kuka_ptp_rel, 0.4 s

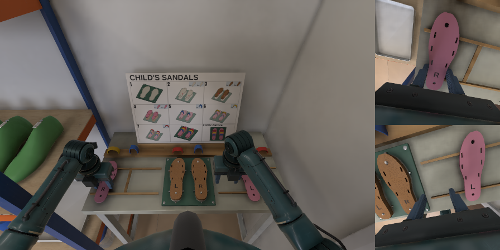R joints 20 10 -27 96 17 -106 28, 437 -140 54, 4 0 -100, 1 -100 0, 56. L joints 13 27 -13 92 28 -97 13, 434 311 20, 4 0 -100, 1 -100 0, 43. Torso joints 492. Base. Head 0 43. Camera 112 0 626, 73 0 -68, 0 -100 0

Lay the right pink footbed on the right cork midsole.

R: PTP_REL {A1 -0.44, A2 1.63, A3 1.40, A4 0.53, A5 1.18, A6 -0.01, A7 -1.35}
L: PTP_REL {A1 0.03, A2 0.00, A3 -0.05, A4 -0.01, A5 -0.05, A6 -0.01, A7 0.02}
L: GRIP(35.9)
